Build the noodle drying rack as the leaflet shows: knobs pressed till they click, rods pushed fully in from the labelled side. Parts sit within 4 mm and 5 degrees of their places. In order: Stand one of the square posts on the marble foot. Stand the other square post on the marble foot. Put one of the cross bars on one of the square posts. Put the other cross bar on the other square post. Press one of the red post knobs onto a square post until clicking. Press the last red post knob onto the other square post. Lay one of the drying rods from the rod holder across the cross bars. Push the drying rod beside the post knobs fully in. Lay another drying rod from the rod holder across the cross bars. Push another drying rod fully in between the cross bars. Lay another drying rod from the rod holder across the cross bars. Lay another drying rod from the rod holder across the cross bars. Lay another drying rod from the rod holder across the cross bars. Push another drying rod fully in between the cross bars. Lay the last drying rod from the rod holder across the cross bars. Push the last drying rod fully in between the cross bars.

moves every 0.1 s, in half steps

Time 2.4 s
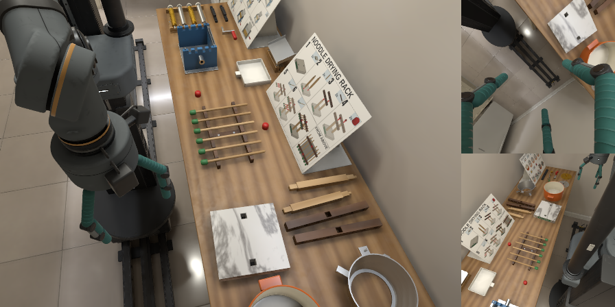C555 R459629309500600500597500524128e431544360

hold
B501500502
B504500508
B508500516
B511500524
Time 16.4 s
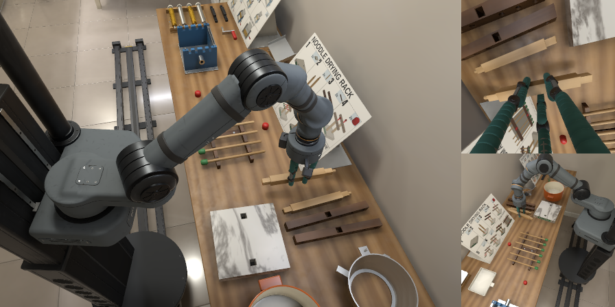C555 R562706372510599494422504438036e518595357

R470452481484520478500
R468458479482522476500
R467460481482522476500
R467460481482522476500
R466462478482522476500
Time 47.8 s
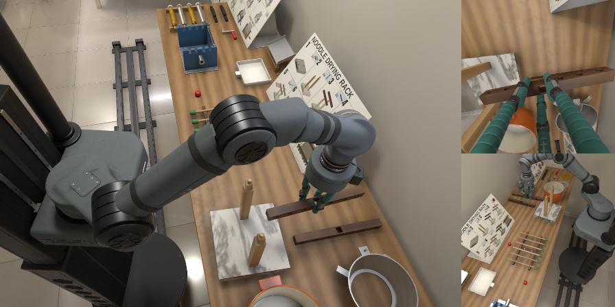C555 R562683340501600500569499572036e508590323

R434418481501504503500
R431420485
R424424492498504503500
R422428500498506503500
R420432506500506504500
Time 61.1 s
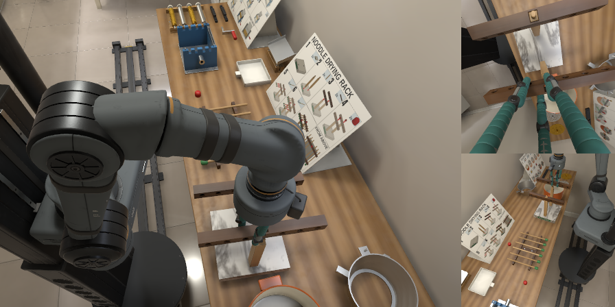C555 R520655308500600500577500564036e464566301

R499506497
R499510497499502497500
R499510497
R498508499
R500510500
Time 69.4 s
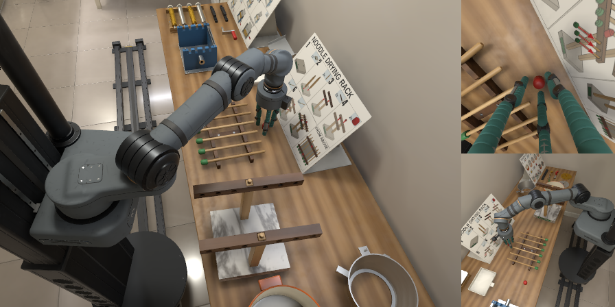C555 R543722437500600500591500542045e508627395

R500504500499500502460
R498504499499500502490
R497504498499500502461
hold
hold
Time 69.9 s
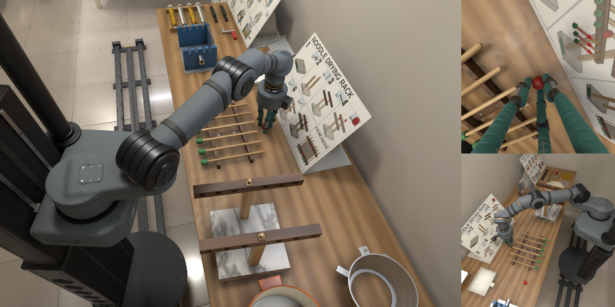C555 R543722437500600500591500543031e508627395

R497502501
hold
hold
hold
hold
hold
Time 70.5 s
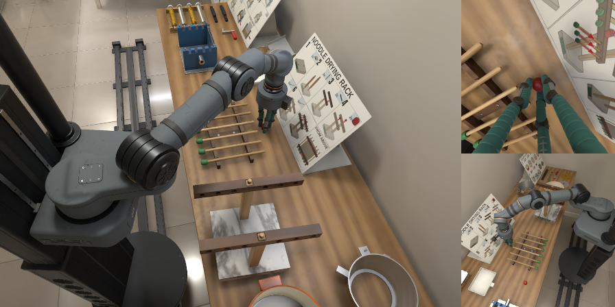C555 R543722437500600499591500542024e508627395

R498476499e497488491
R497448493
R497428472500498500500
R490422449500496500500
R487424432500496500500
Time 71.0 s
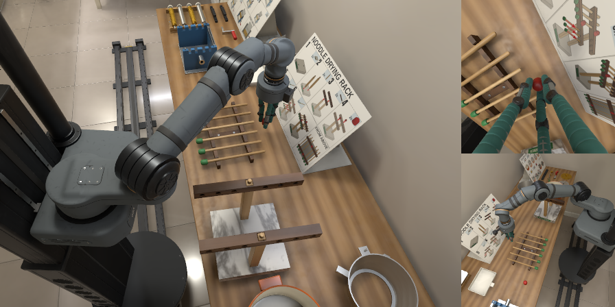C555 R541706430501600500590499544024e506615388

R484430421499494502500
R482434417498494503500
R482434417498494503500
R482434417498492503500
R481434419499492502500
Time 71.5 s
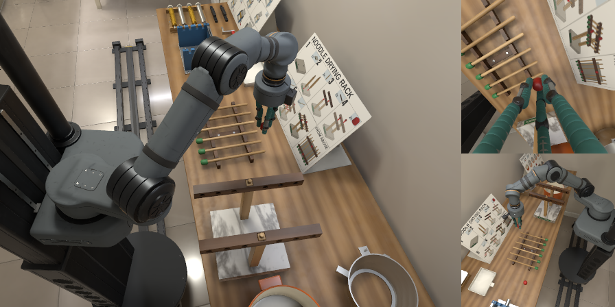C555 R536687408501600501587499550024e500595367

R481434419499494502500
R482434417498494503500
R482436417498494503500
R479438418499494502500
R479438415497494501500
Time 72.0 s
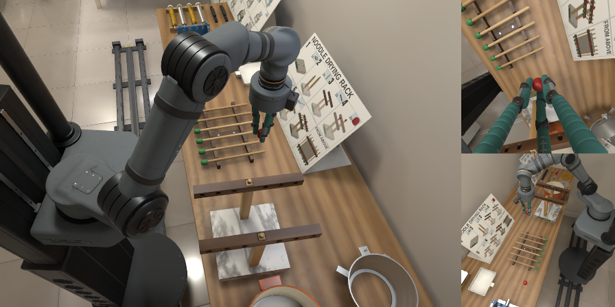C555 R530670386501600501584499555024e491580347

R478440412497492501500
R481446412499492502500
R479450410498494503500
R478454408498494503500
R480458406499492502500
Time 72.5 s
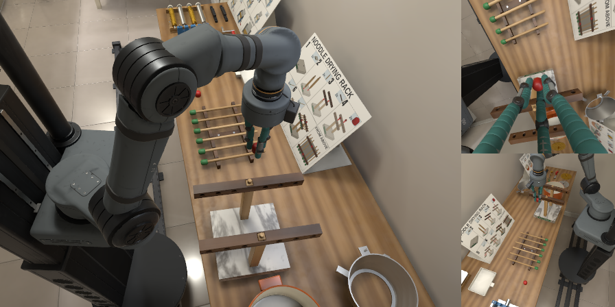C555 R525657364500600501580499560024e480570327

R480464409499494502500
R481470414499494502500
R486486429
R487502446497496501500
R493514470
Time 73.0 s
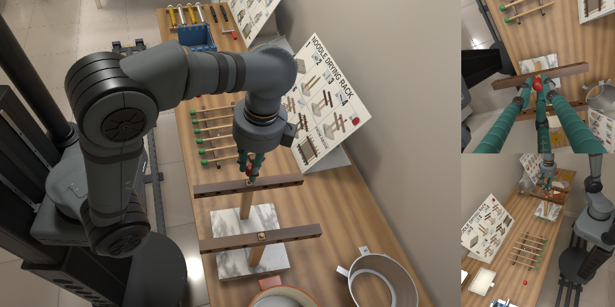C555 R520651342500600501577499564024e469566314

R498518489
R501512498
hold
hold
hold
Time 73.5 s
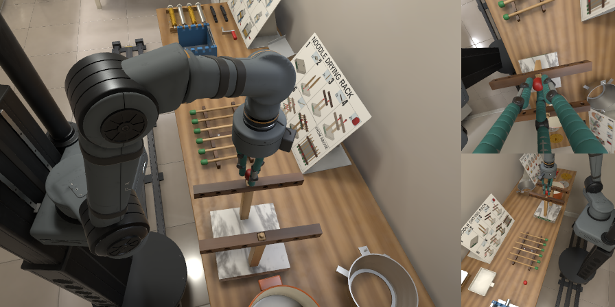C555 R520653342500600500577500564024e469566313

R500504500
R500508500
R501510498
R501510498
R501512498
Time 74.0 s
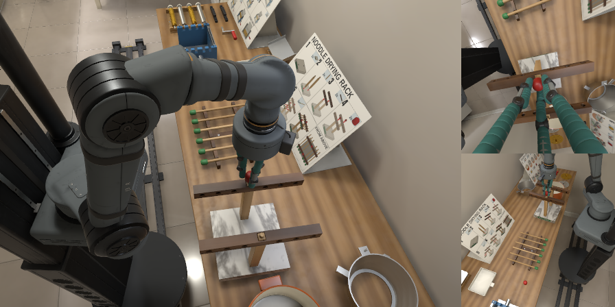C555 R520656341500600500577500564024e470566314

R500512500
R500510500
R500510500
R501512498
R501512498
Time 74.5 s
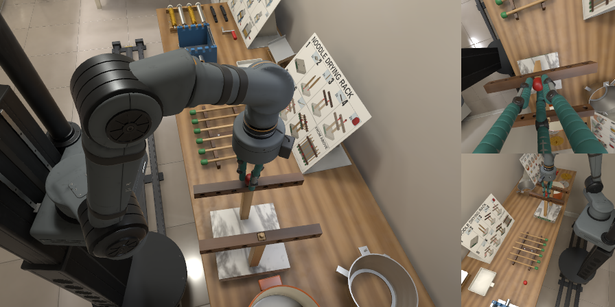C555 R520658341500600500577500564024e471567314

R500512500
R500500500
hold
hold
hold
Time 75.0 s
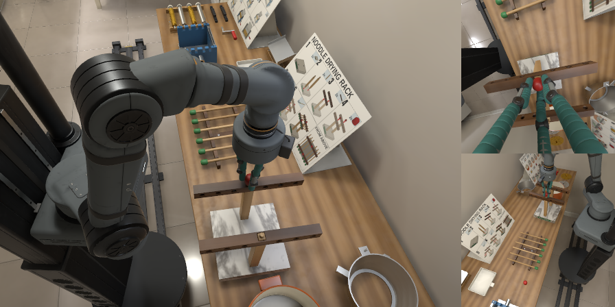C555 R520658341500600500577500564024e471567314

hold
hold
R500492500
R500484500
R500488500
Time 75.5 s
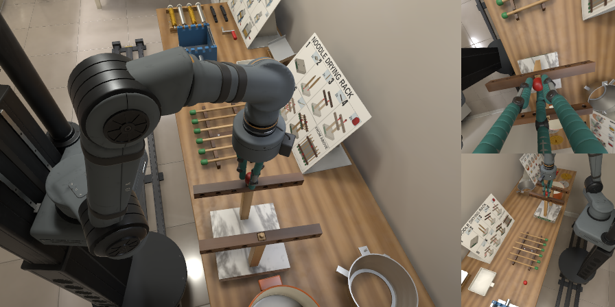C555 R520656341500600500577500564024e470567314

hold
hold
hold
hold
R500502500
R500506500
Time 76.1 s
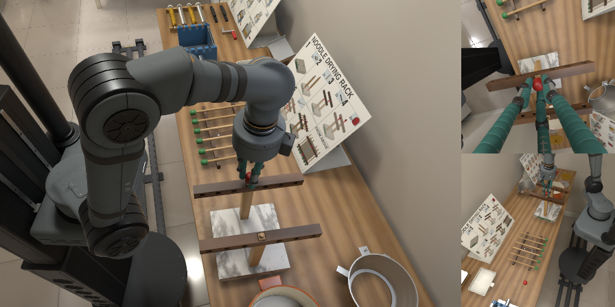C555 R520656341500600500577500564024e470567314

R501510498
R500512500
R500512500
R500510500501500498500
R498514499
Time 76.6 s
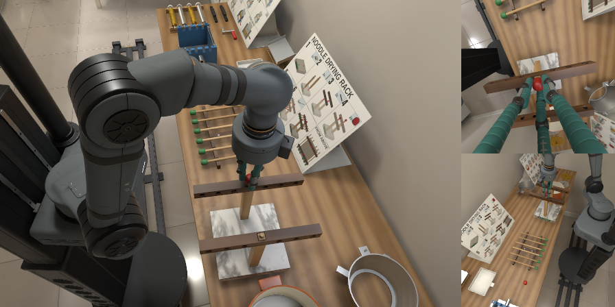C555 R520658341501600501577498564024e470567314

R500500500
hold
hold
hold
hold
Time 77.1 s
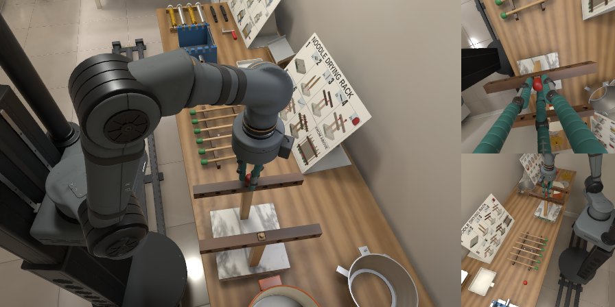C555 R520658341501600501577499564024e470567314

hold
R501492498
R499486497
R498488499
hold
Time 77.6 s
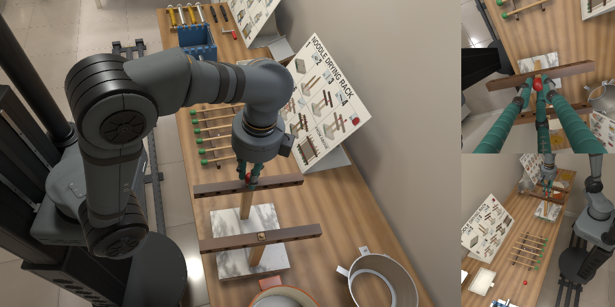C555 R520656341501600501577499564024e469566313

hold
hold
hold
R500502500
R500506500
R500508500
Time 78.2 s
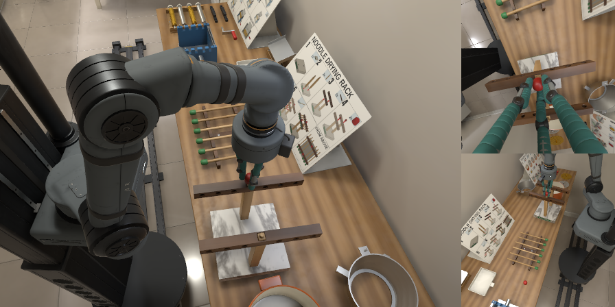C555 R520657341501600501577499564024e470566313

R500510500
R500512500
R500512500499500502500
R500512500
R502500501500500500500
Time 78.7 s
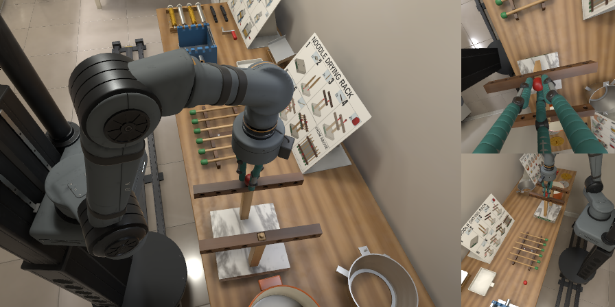C555 R520658341500600501577499564024e471567314

hold
hold
R498500499
hold
hold
R500494500
